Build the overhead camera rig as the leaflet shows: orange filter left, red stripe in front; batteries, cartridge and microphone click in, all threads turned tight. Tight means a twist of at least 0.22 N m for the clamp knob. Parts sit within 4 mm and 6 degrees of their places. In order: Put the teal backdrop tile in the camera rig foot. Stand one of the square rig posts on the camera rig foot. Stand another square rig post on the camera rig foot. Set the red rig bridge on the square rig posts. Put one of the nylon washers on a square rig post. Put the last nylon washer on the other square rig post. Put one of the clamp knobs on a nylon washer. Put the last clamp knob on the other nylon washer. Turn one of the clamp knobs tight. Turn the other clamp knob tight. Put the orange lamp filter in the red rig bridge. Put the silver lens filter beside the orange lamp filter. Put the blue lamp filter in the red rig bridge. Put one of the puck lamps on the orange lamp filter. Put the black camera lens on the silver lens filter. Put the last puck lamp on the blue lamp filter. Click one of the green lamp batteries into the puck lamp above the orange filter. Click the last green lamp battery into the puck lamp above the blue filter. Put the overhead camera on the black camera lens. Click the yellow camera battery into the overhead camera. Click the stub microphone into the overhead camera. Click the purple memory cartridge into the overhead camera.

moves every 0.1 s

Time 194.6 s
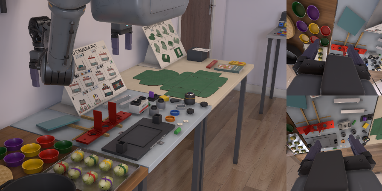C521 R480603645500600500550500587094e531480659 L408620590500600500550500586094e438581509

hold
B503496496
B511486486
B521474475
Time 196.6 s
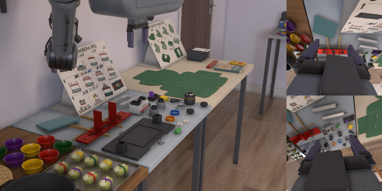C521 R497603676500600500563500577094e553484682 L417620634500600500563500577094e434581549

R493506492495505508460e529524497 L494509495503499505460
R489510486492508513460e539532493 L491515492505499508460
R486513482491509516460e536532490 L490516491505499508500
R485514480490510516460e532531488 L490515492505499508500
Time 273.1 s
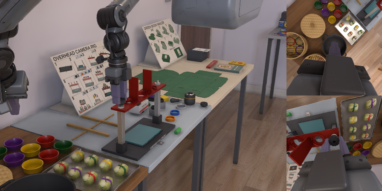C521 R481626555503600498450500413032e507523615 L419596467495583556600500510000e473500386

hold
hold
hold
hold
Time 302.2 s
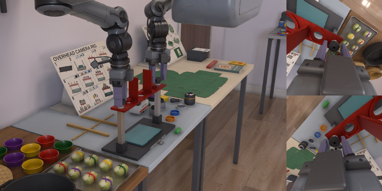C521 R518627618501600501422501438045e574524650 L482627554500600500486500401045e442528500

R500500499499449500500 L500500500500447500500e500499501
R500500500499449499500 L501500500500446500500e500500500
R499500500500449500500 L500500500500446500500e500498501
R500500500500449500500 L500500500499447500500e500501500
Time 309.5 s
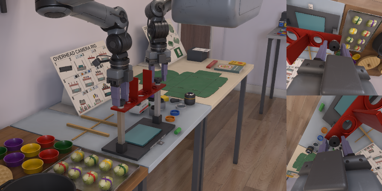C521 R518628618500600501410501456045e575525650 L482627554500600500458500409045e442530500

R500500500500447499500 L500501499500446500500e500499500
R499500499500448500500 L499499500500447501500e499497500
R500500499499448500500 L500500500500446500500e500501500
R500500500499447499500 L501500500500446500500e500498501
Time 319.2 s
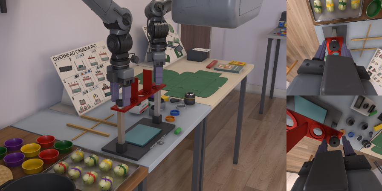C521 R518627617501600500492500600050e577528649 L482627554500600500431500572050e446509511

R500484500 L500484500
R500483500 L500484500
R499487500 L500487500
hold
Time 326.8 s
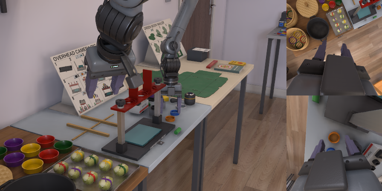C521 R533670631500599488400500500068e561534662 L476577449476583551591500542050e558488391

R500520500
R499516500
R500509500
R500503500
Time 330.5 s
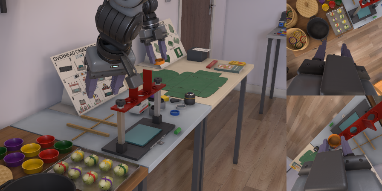C521 R515598592523597493416517448043e530499655 L476577449476583551591500542050e558488391

R461485452493469497500e456475443
R461492455493467498500
R464499458494465499500
R469508465495464500500
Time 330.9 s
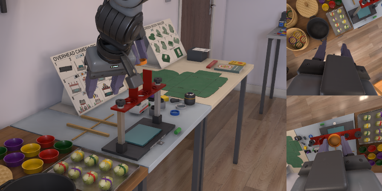C521 R500594574530595496447513416043e512492628 L476577449476583551591500542050e558489391

R473516472495463501500
R479525482495463503500
R486533491496464505500
R494541501495465507500
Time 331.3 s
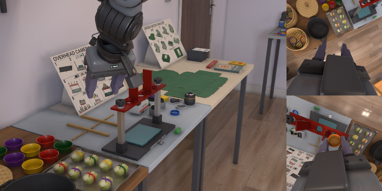C521 R488605563525596507507505400043e507495608 L476577449476583551591500542050e558489391

R500545507494466508500
R503541510494472508500
R504531509495481506500e504514512
R503516506497490503500e503510510
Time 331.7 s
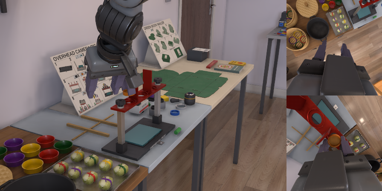C521 R489622567512599507547500412043e507502609 L476577449476583551591500542050e558488391

Re501504504
R500500500
hold
hold
hold
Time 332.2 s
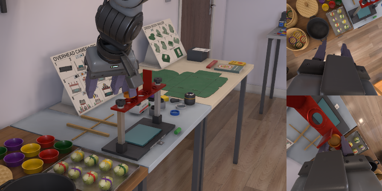C521 R489623567511599506550500413043e508503610 L476577449476583551591500542050e558488391

R499506500e502509501
R499512501500500501500e503517502
R500512501e503515502
R499508500
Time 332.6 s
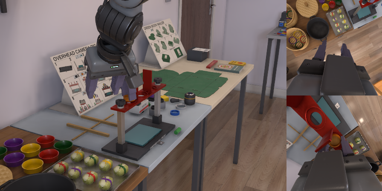C521 R489627568510599506550500413043e509508611 L477578449476583551591500542050e558488391

R499506500
R500505499
R501504500
hold
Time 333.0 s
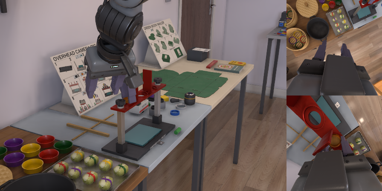C521 R489629567510599506550500413043e509509610 L476577449476583551591500542050e558488391

hold
R500501500500500500517
hold
hold
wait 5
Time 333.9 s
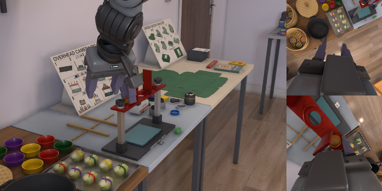C521 R489629567510599506550500413048e509510610 L476577449476583551591500542050e558488391

hold
hold
R500496500
R500489500
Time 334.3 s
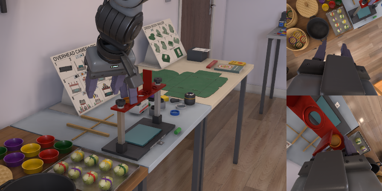C521 R489629567510599506550500413060e509509610 L476577449476583551591500542050e558488391

R500481500
R500473500
R500462500500500500516
R500450501
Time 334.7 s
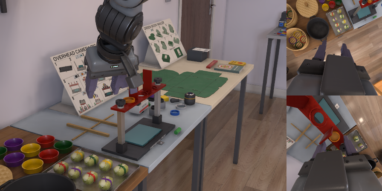C521 R489617567510599506550500413060e508501614 L476577449476583551591500542050e558488391

R501442504
R505441509
R513451521500501499500e510465532
R523469538500503500500e517472543
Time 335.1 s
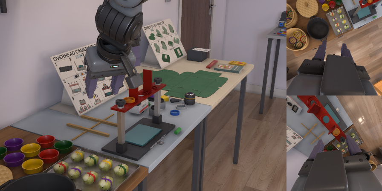C521 R492592572509599506549500413076e511485625 L476577449476583551591500542050e558489391

R530485550500503500500e524484552
R532496553499503501500e530492555
R533505553499503501500
R532512553499503501500
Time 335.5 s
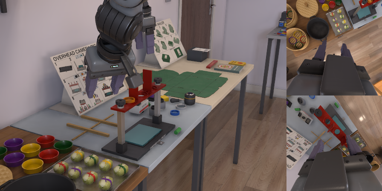C521 R504589592508600504545500411076e524480649 L476577449476583551591500542050e558488391

R530521550499504501500e543521549
R528529547500504501500e544531543
R526536543500503501500e543533534 Le500503500
R523542539500503501500e540532526
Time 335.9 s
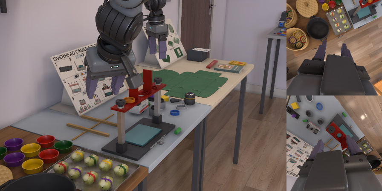C521 R517599613506600503541500409076e544492667 L477578449476583551591500542050e558489391

R522546537500503501500e538530520
R521548536500503501500
R521547535499503502500e533523511
R520547535499503502500e531521509
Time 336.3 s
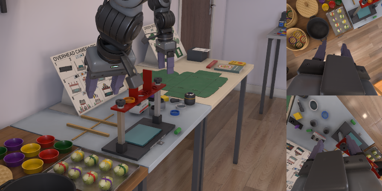C521 R529622631505600502536500407076e560503674 L476577449476583551591500542050e558489391

R521547535500503502500e525520505
R520547535500503502500e522519503
R521547535499503502500
R521547535499503502500
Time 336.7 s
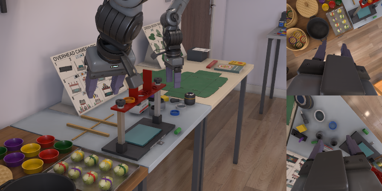C521 R539644647503600501531500405076e569512675 L476577449476583551591500542050e558489391

R520546535499503502500
R520546534499503502500
R518540530500503502500e506526491
R513530522500502501500e506522492
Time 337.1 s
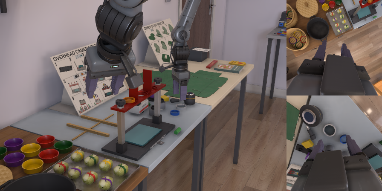C521 R547662660501600500528500404076e571523672 L476577449476583551591500542050e558489391

R508519514500501501500
R503508506
hold
hold
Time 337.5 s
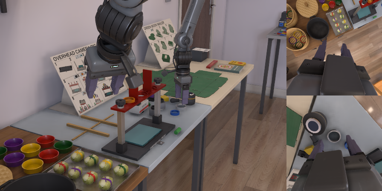C521 R550669665500600500526500404076e572527670 L476577449476583551591500542050e558489391

hold
R500509500500501500500
R499517500
R500519499
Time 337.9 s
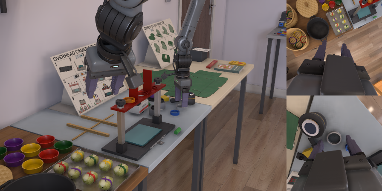C521 R550674665500600500525500403076e570530668 L476577449476583551591500542050e558489391

R500516500
R500509500
hold
hold
R500500501500500500470
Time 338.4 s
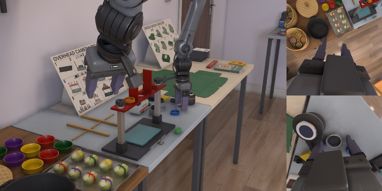C521 R550677665500600500525500403076e569534665 L476577449476583551591500542050e558489391

hold
hold
hold
hold
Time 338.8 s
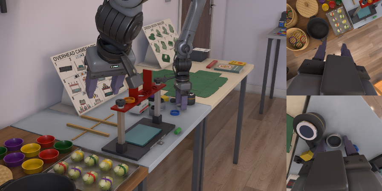C521 R550677665500600500525500403052e569534665 L476577449476583551591500542050e558489391

hold
hold
R500500500500500500495
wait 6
R499488498
R497475495500501500500
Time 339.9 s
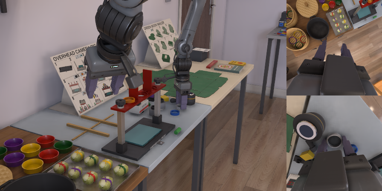C521 R550676665500600500525500403051e570532666 L476577449476583551591500542050e558489391

R492464489500504500500
R488457480500507499500
R486451475500508499500
R484448474500509500500
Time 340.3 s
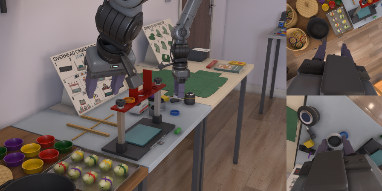C521 R545656657500600500517500401051e574519674 L476577449476583551591500542050e558489391

R484447474500510500500
R483447472499510499500e505476508
R483447472499509499500e502479506
R483447473500509500500e500483504
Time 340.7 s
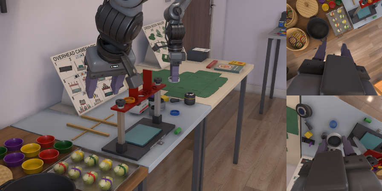C521 R538635647500600500504500400051e578508678 L476577449476583551591500542050e558489391

R484447473500510500500e498485503
R484447472500510499500
R484447473500510499500
R483447473500510499500
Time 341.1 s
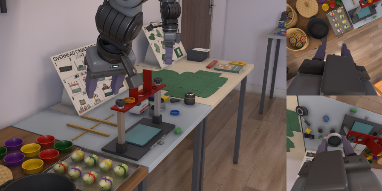C521 R530608634499600500488500401051e576502679 L476577449476583551591500542050e558489391

R483448472500510499500
R482449470500510499500e470486494
R480453465500510499500e458477489
R476459460500511499500e447467482
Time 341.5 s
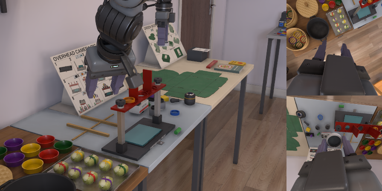C521 R522586620499600500473500404051e562495676 L476577449476583551591500542050e558489391

R473470455500511499500e441461472
R470480452500511499500e440461463
R469494450500510500500e444478457
R470509450500509500500e450498456
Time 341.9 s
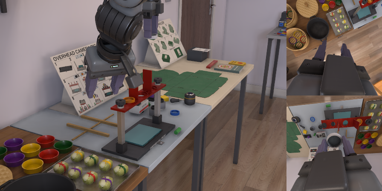C521 R508577600500600501457501410051e536481661 L476577449476583551591500542050e558489391

R476528458499508500500
R482544469499506501500
R490555483500503501500
R496560494
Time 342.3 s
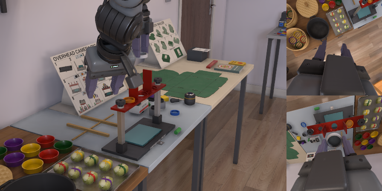C521 R500595586501600500449501414051e522492646 L476577449476583551591500542050e558489391

R500561500
R501559502
R501548502
R501534502
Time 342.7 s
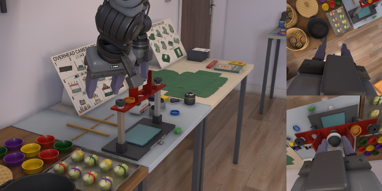C521 R499619585500600500449500414051e521508642 L476577449476583551591500542050e558489391

R500518502
hold
R500500501
hold
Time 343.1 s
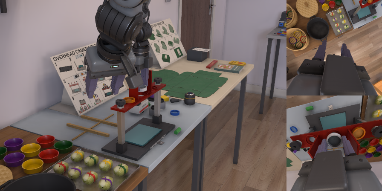C521 R499624586500600500450500414051e522511641 L476577449476583551591500542050e558489391

R500501500
R501506501
R501511502
R501510501
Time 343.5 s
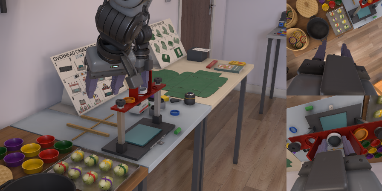C521 R500627586500600500449500414051e522512641 L476577449476583551591500542050e558489391

R500507500
R500506500
R500505500
hold
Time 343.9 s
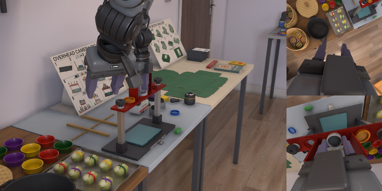C521 R500629586500600500450500414051e522514640 L476577449476583551591500542050e558489391

hold
R500500500
hold
R500500500500501500517
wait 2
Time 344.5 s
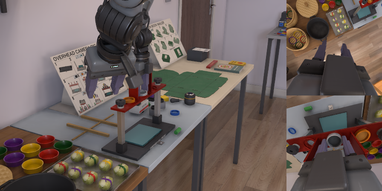C521 R500629586500600500449500414051e522514640 L476577449476583551591500542050e558489391

hold
hold
hold
R500499500
R500493500
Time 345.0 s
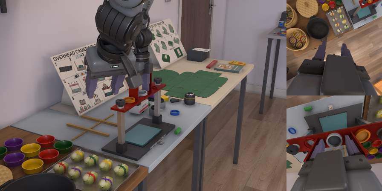C521 R500629586500600500449500414068e522514640 L476577449476583551591500542050e558489391

R500486500
R500477500
R500467500
R500454501e498471508
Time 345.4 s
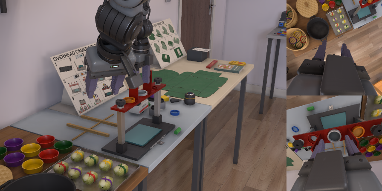C521 R500619586499600500449500414068e522508643 L476577449476583551591500542050e558489391

R500443502
R505439509501500499500
R512443518501501499500
R521462534500502499500
